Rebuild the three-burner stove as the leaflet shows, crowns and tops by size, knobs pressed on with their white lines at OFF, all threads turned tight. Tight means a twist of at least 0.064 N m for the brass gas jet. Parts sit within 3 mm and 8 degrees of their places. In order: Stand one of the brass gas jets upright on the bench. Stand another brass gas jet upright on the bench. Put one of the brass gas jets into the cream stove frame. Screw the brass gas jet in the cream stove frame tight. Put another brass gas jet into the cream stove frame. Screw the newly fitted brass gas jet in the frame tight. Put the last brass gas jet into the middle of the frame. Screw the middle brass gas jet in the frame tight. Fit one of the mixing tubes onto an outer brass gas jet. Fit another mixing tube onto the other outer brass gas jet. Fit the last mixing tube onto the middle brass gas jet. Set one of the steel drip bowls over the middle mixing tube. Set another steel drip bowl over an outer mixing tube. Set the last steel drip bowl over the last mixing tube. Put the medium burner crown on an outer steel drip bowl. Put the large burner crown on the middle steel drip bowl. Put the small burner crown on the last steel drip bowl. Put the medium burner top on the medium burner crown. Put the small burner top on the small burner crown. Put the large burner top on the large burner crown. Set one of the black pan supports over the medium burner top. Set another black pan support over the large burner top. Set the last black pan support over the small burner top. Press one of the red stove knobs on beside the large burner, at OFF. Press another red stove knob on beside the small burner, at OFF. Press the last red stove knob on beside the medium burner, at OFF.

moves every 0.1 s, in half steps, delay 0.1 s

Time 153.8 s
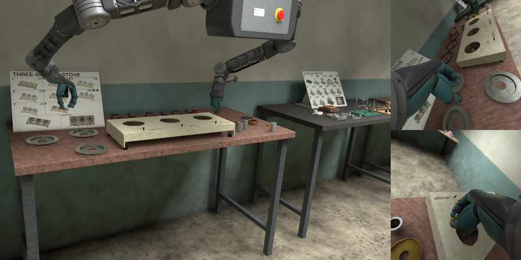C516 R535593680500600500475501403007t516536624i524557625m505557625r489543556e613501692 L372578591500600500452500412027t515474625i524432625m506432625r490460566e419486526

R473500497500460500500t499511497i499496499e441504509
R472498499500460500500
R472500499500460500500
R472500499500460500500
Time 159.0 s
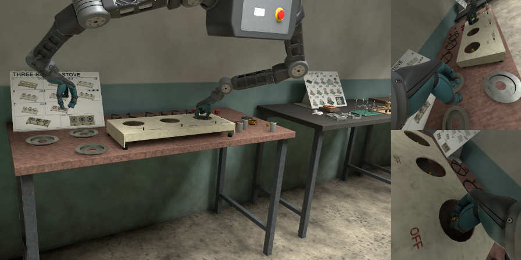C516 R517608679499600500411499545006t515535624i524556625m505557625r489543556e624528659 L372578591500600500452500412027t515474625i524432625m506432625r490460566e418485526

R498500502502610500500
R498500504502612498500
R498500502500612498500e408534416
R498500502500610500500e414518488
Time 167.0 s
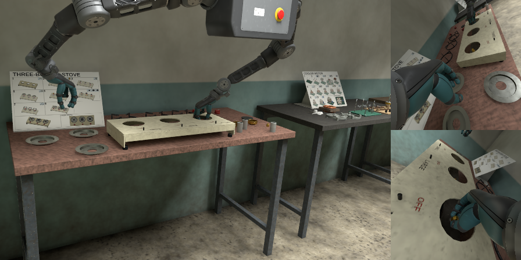C516 R517609679500600501401500484008t514535624i524558625m506557625r490543555e614508686 L372577591500600500452500412027t515474625i524432625m506432625r490460566e418485526

R498500498500564500500t503513496i499495498m500495498
R498500498500578502500t503515495i499494498m500494497
R498500500502594502500
R498500500502606502500
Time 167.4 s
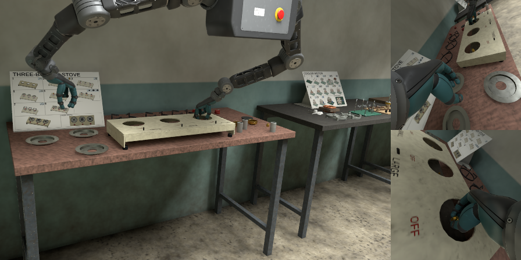C516 R517609679500600500404500527007t514535624i523558625m506557625r490543555e622521671 L372578591500600500452500412027t515474625i524432625m506432625r490460566e418485526

R498498502502610500500
R498498502500610500500e448568381
R498498502500610500500
R498498502502612500500
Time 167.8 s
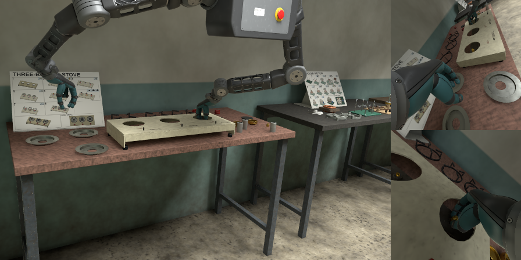C516 R517609679499600500446499584007t514536624i524558625m506557624r490543555e618536646 L372578590500600500452500412027t515474625i524432625m506432625r490460566e418485526

R498498502502606500500e404530435
R498498500502582500500e425514481
R500498502502552498500e451504508
R500498502500526498500
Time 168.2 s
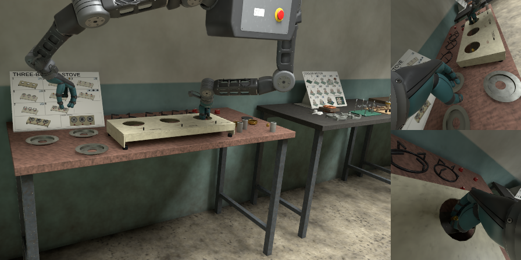C516 R517609679498600501512499599007t514536624i524558625m506557624r490543555e602543632 L371577590500600500452500412027t515474625i524432625m506432625r490460566e418485526

hold
hold
Rt502510497i499495498m500496498
Rt500503499i500499499m500499499
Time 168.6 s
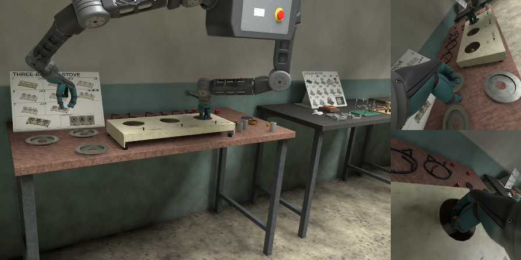C516 R517609679499600501524499597007t515535624i524558625m506557624r490543555e599543633 L371578591500600500452500412027t515474625i524432625m506432625r490460566e418485526

Rt500499500i500501500m500501500
Rt500497500i500504500m500504500
Rt500497500m500504500
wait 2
Rt500499500m500501500r500499502
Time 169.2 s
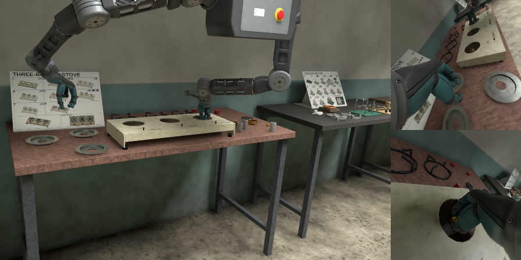C516 R517609679499600501524499597016t514531624i524562625m506562624r490543555e599543633 L372578591500600500452500412027t515474625i524432625m506432625r490460566e418485526

R500500498500496500500m500502500r500499505
R500500500500484500500i500501501m500502501r500499506
R500500500500464500500r500499505
R500500502500432500500t501499500r500499505e566482549
R502502500500406498500r500499504
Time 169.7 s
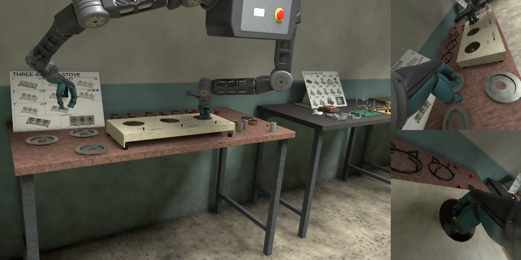C516 R517609679499600501507499600018t514531624i524563626m506564625r490541562e606541637 L371577591500600500452500412027t515474625i524432625m506432625r490460566e418485526

R502500502500394498500r500499503
R500500500500390500500r500499502e576446596
R500500498500390500500
R502500500500390500500
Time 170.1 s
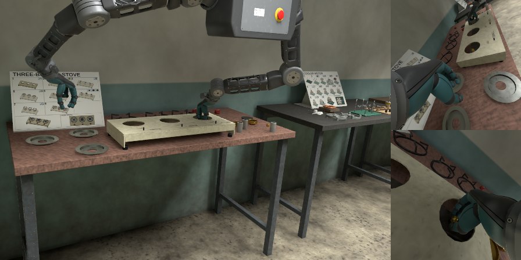C516 R517609679500600501447499585019t515530624i524563626m506564625r490540565e618535650 L372578591500600500452500412027t515474625i524432625m506432625r490460566e418485526

R500500498498394500500e516422615
R498500500496400500500
R500498504498416500500
R500498504498432500500
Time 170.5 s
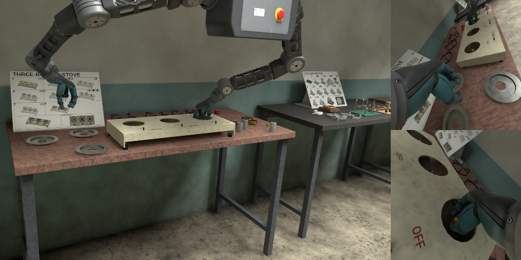C516 R517609678500600502404500528019t515530624i524563626m506564625r490540566e621520672 L372578591500600500452500412027t515474625i524432625m506432625r490460566e418485526

R502500500498442500500
R500500500498446500500
R500500504498452498500
R501500506500458498500
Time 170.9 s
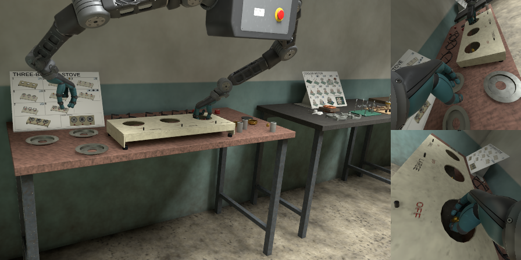C516 R517609678499600502401499485019t515530624i524563626m506564625r490540566e613508687 L372578591500600500452500412027t515474625i524432625m506432625r490460566e418485526

R499500506500460498500e457470527
R498500502500458498500e484504500
R498498496498456500500
R498498496498454500500e502534480
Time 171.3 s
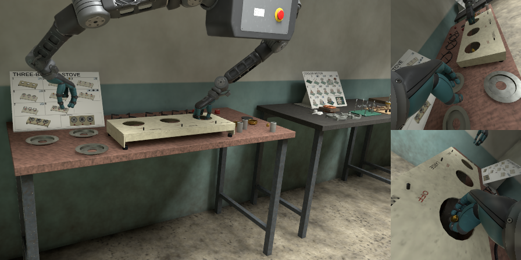C516 R517609680500600502409501458019t515530624i524563626m506564625r490540566e605501693 L372578591500600500452500412027t515474625i524432625m506432625r490460566e418485526

R500498500498452500500
R500500500500434500500
R498500500500412500500
R496500500500396500500
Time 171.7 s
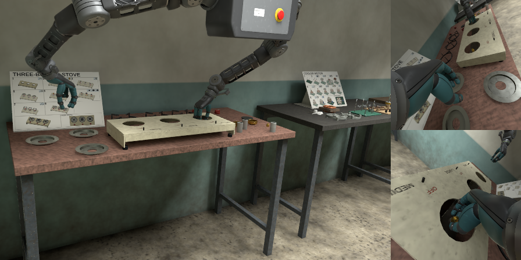C516 R517609679499600501436501423019t515530624i524563626m506564625r490540566e599508690 L372578591500600500452500412027t515474625i524432625m506432625r490460566e418485526

R498498500500392498500e401504498
R500500502502390498500
R500500504502390498500
R500500502502390498500e401492483
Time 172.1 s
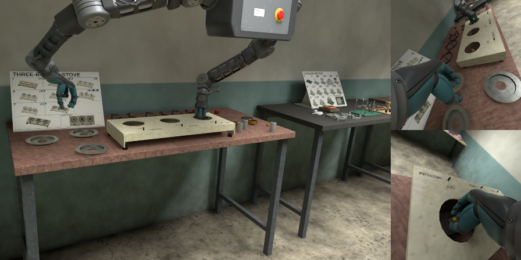C516 R517609679499600501495501400019t515530624i524563626m506564625r490540566e585509689 L372578591500600500452500412027t515474625i524432625m506432625r490460566e418485526

R500500502502392498500
R498500502504410498500
R500500500504438498500
R502500502502466498500
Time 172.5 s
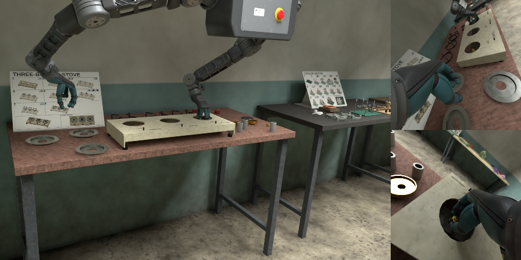C516 R517609679499600501565501424019t515530624i524563626m506564625r490540566e567507685 L371577591500600500452500412027t515474625i524432625m506432625r490460566e418485526

R500500502
hold
Rt500503500i500495500m500496500
Rt500504500i500494500m500495500
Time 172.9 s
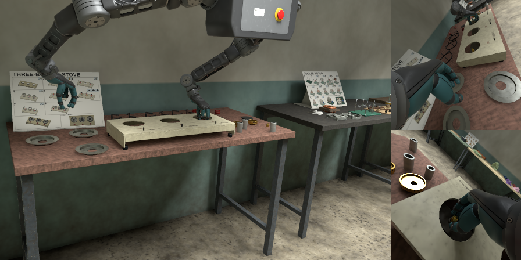C516 R517608679500600501572501431019t515530624i524563626m506564625r490540566e565507685 L372578591500600500452500412027t515474625i524432625m506432625r490460566e418485526

Ri500494500m500495500
Rt500504501i500493500m500495500
Rt500499500i499498499m500495500
Ri499499499m500497500
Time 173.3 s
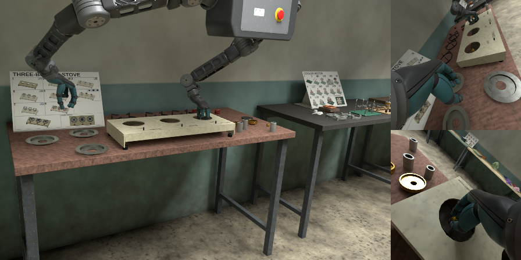C516 R517609679500600501572501431011t515533625i524558626m506559626r490540566e565507685 L372578591500600500452500412027t515474625i524432625m506432625r490460566e418485526

Rt500506498i499495498m500498498
Rt501513496i499492498m500496497r500500497
hold
R500500502500512500500r500500497
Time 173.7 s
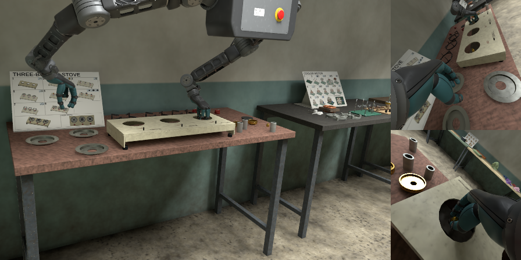C516 R517609679500600501572501431008t515533624i524556626m506557625r490540565e565507685 L372578591500600500452500412027t515474625i524432625m506432625r490460566e418485526

R500500502500530502500m499495498r500500497
R500500500500560502500r500500497e538500514
R500500500500586502500
R500500500500604500500r500501497
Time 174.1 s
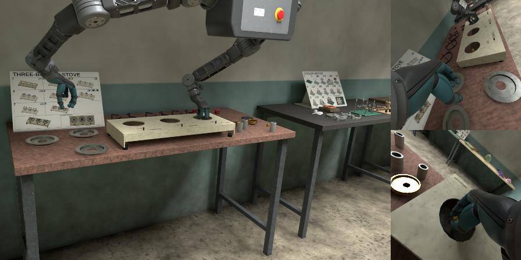C516 R517609679500600501550501414007t515534624i525556626m506557625r490540561e572508687 L372577591500600500452500412027t515474625i524432625m506432625r490460566e418485526

R500500500500608502500t502511497e595506519
R500500500500608502500t502513496i498492497m500494497r500501497
R500500500498610502500t502514496r500501498
R500500498498610502500t502515495i497491496m500493497e599494502
